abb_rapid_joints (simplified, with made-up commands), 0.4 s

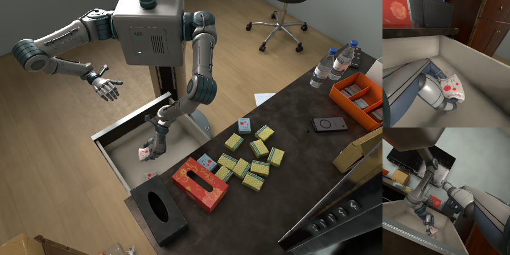R joints 102 37 -30 137 -151 132 -77, 211 -181 656, 42 65 -63, 51 40 76, 0, tips 65 96 79, 22 70 106, 5 73 112, -12 68 107, -31 62 93. L joints 85 6 29 109 -29 83 -3, 418 -38 482, 26 -65 -71, -92 -38 1, 27, tips 15 -10 122, 15 -69 123, 7 -36 85, -8 -31 76, -18 -32 68. Torso joints 588. Camera 958 257 1555, -55 -7 -83, -8 100 -3
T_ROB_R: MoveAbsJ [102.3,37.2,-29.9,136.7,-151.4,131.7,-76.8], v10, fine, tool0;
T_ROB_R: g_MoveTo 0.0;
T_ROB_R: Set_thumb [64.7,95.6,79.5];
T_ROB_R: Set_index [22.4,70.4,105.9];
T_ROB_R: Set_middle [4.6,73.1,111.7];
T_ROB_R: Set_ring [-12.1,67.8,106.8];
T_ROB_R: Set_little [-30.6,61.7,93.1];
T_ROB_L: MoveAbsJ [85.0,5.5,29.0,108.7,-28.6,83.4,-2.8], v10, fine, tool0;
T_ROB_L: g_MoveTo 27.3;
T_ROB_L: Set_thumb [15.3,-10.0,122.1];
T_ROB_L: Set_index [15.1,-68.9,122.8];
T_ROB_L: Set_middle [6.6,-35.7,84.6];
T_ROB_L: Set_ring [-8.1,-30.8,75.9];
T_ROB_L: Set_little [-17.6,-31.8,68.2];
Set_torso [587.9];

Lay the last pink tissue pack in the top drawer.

T_ROB_R: MoveAbsJ [102.4,37.2,-30.0,136.8,-151.5,131.7,-76.8], v10, fine, tool0;
T_ROB_R: Set_thumb [64.7,95.6,79.4];
T_ROB_R: Set_index [22.5,71.1,105.5];
T_ROB_R: Set_middle [5.4,73.1,111.8];
T_ROB_R: Set_little [-29.8,61.2,92.4];
T_ROB_L: MoveAbsJ [72.4,0.4,28.2,94.9,-30.3,83.2,-2.1], v200, fine, tool0;
T_ROB_L: g_MoveTo 12.4;
T_ROB_L: Set_thumb [15.0,-11.9,121.7];
T_ROB_L: Set_index [15.7,-64.5,122.2];
T_ROB_L: Set_middle [6.6,-35.6,84.9];
T_ROB_L: Set_ring [-8.2,-30.5,75.5];
T_ROB_L: Set_little [-17.4,-32.2,69.2];
Set_torso [587.0];
